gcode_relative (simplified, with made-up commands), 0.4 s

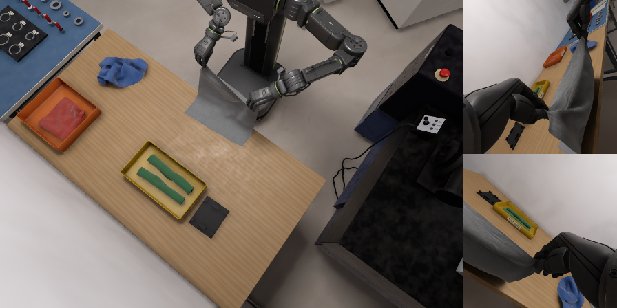R 484 16 1038, 24 -3 -97, 96 -12 24, 0, tips 14 40 104, 20 45 106, 4 38 105, -10 39 102, -23 40 92. L 530 277 1038, 22 -21 -95, -67 67 -30, 0, tips 11 -34 105, 18 -41 105, 4 -42 107, -10 -38 102, -23 -40 92. Base. Camera 1013 501 2095, -24 -16 -96, -55 84 0

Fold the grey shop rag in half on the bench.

T1 G91 G1 X-24.0 Y2.1 Z-23.3 A0.3 B0.9 C0.1 S0.0
T2 G91 G1 X-17.7 Y0.9 Z-23.9 A1.0 B1.1 C0.0 S0.0
